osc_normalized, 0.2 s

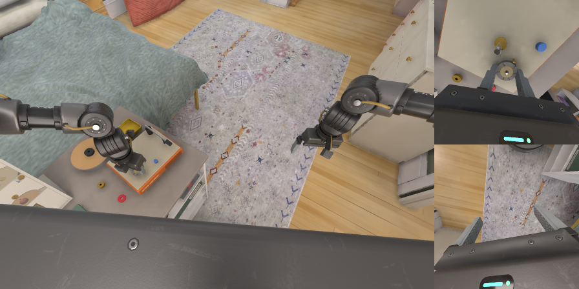R 482 -299 136, 1 -1 -100, 0 100 -1, 110. L 376 360 69, 0 0 -100, -21 -98 0, 40. Base. Camera 117 37 754, 51 2 -86, 8 -100 2

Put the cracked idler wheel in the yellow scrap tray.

[0.000, 0.000, 0.000, 0.000, 0.000, 0.000, -1.00, 0.010, 0.004, 0.177, 0.000, 0.000, 0.000, 0.98, 0.000, 0.000, 0.000]
